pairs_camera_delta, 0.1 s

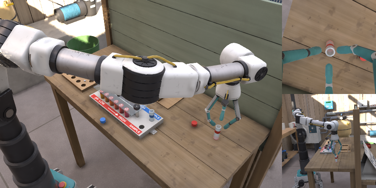R 307 111 980, 3 77 64, -60 -50 63, 36, tips 0 -24 200, 21 12 199, -21 12 199. Base. Camera 814, -4 -77 -64

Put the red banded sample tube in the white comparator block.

position x=-1 y=+3 z=+4 thumb thumb_x=+0 thumb_y=+0 thumb_z=+0 index index_x=-1 index_y=+0 index_z=+0 middle middle_x=+0 middle_y=+0 middle_z=+0 | base forward=+0 left=+0 turn_left=+0.0
